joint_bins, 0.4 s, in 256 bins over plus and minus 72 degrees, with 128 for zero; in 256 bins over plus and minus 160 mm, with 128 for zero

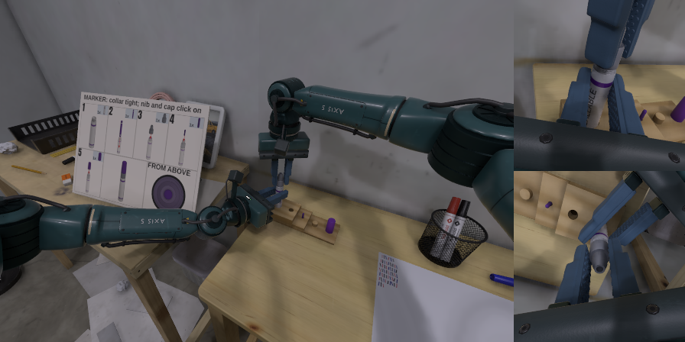R joints 100 13 -97 61 -78 91 -135, 566 -68 117, -1 0 -100, -5 100 0, 19. L joints 78 27 -105 93 -48 -23 -51, 568 -70 74, 61 -78 -10, -79 -62 0, 18. Torso joints 243. Base. Camera 118 -1 440, 83 -1 -55, -2 -100 0

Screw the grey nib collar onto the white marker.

131 128 122 129 133 124 218 25 128 128 128 128 128 128 128 0 128 128 128 128
